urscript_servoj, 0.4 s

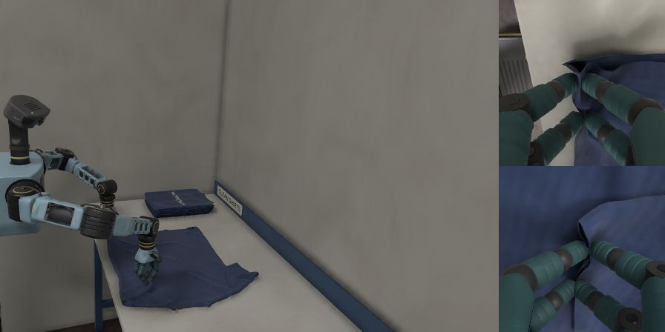R joints 91 46 -113 98 -93 68 30, 475 -210 834, 0 0 -100, -92 -39 1, 0, tips 18 -3 130, 19 13 130, -19 -1 129, -19 -12 130. L joints 67 66 -89 121 -109 78 56, 381 240 834, 0 0 -100, 100 -3 0, 0, tips 18 6 132, 19 -9 133, -19 -5 133, -19 10 132. Torso joints 693. Base. Camera 164 -1727 1750, 41 87 -27, 91 -40 9
servoj([1.5861, 0.7986, -1.9777, 1.7081, -1.6186, 1.1818, 0.5189]) # right
rq_move(255) # right
set_thumb([0.018, -0.003, 0.130]) # right
set_index([0.019, 0.013, 0.130]) # right
set_middle([-0.019, -0.001, 0.129]) # right
set_ring([-0.019, -0.012, 0.130]) # right
servoj([1.1707, 1.1515, -1.5583, 2.1204, -1.8996, 1.3572, 0.9721]) # left
rq_move(255) # left
set_thumb([0.018, 0.006, 0.132]) # left
set_index([0.019, -0.009, 0.133]) # left
set_middle([-0.019, -0.005, 0.133]) # left
set_ring([-0.019, 0.010, 0.132]) # left
set_torso([0.693])
set_base([0.000, 0.000, 0.0000])

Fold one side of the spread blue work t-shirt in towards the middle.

servoj([1.6127, 0.8074, -1.9599, 1.7093, -1.5947, 1.2165, 0.5031]) # right
set_thumb([0.018, 0.013, 0.122]) # right
set_index([0.019, -0.011, 0.118]) # right
set_middle([-0.019, -0.022, 0.116]) # right
set_ring([-0.019, 0.011, 0.118]) # right
servoj([1.1850, 1.1481, -1.5442, 2.1161, -1.8796, 1.3761, 0.9652]) # left
set_thumb([0.019, -0.011, 0.124]) # left
set_index([0.019, 0.015, 0.120]) # left
set_middle([-0.019, 0.018, 0.119]) # left
set_ring([-0.019, -0.013, 0.120]) # left
set_base([0.000, 0.000, 0.0004])
